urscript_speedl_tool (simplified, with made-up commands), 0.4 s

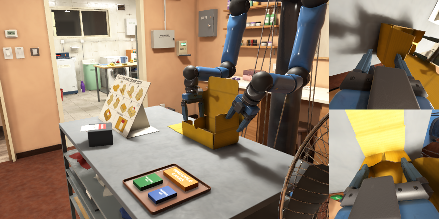R 140 393 1287, 7 99 -12, 85 1 52, 93. L 287 353 1051, -30 85 44, -45 -53 71, 65. Base. Camera 1316, -1 26 96, 100 3 0

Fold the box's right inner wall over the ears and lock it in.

right: speedl(in_tool([0.000, 0.000, 0.000, 0.00, 0.00, 0.00]), a=5)
right: rq_move(1)
left: speedl(in_tool([0.006, 0.072, 0.095, 0.46, -0.29, -0.02]), a=5)
left: rq_move(78)
set_base([0.000, 0.000, 0.000])
